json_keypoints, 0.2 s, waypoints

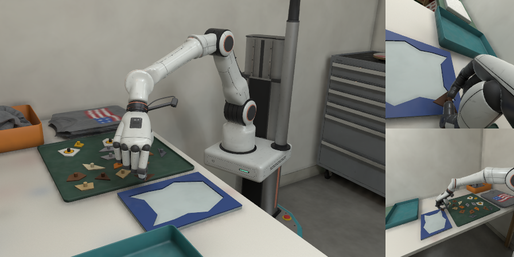R 741 61 53, 5 2 -100, 78 62 5, 0, tips 24 51 154, 26 80 156, 9 64 91, -14 60 81, -31 58 74. Base. Camera 1448 772 575, -75 -56 -35, -60 80 1
{"arm": {"points": [735.1, 59.3, 172.6, 732.7, 55.2, 52.3, 748.4, 67.6, 53.2], "thumb": [24.2, 51.1, 154.2], "index": [25.9, 79.9, 156.3], "middle": [9.2, 63.6, 91.5], "ring": [-14.2, 60.0, 81.4], "little": [-30.9, 58.4, 73.9]}, "base": [0.0, 0.0, 0.000]}

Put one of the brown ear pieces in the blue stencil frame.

{"arm": {"points": [771.8, 74.5, 160.4, 770.8, 71.2, 40.0, 781.5, 89.1, 41.2], "thumb": [24.4, 54.4, 153.2], "index": [26.8, 77.6, 155.2], "middle": [9.1, 62.8, 92.1], "ring": [-14.4, 60.4, 81.2], "little": [-30.3, 58.4, 73.9]}, "base": [-0.1, -0.3, 0.000]}
